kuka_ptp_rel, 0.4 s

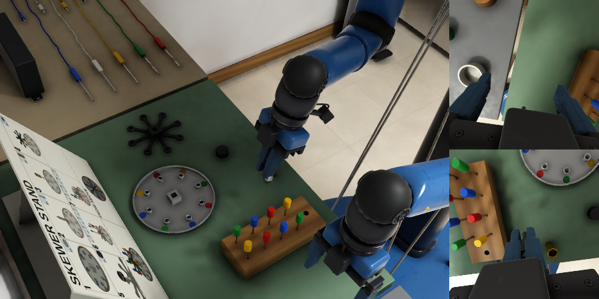R joints -18 4 108 -5 -97 20, 491 -104 116, 27 -1 -96, -5 -100 -1, 9. L joints -7 17 95 -1 -102 7, 563 160 131, 17 0 -99, 0 -100 0, 94. Torso joints 801. Base. Camera 970 361 954, -40 -50 -77, -80 59 3

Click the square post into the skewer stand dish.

R: PTP_REL {A1 11.57, A2 6.50, A3 -10.86, A4 3.07, A5 5.04, A6 -10.63}
R: GRIP(0.0)
L: PTP_REL {A1 0.08, A2 -0.02, A3 0.01, A4 0.05, A5 0.01, A6 -0.06}
